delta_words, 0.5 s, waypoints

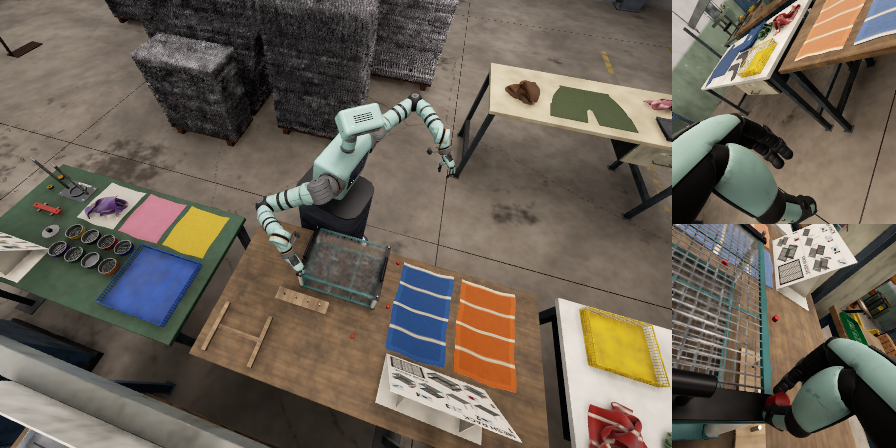R -135 1149 468, 0 100 0, 61 0 -80, 4, tips 12 28 104, 13 52 105, 5 36 56. L 601 1074 1001, 0 100 0, -69 0 73, 40, tips 13 -13 105, 18 -66 105, 4 -65 105. Base. Camera 2125, 2 85 53, 100 -2 0

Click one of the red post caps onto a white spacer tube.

R right 0 open 3t500497500i500502500m500500499 L right 0 open 1t500501500i500500500m500500500 B500500500
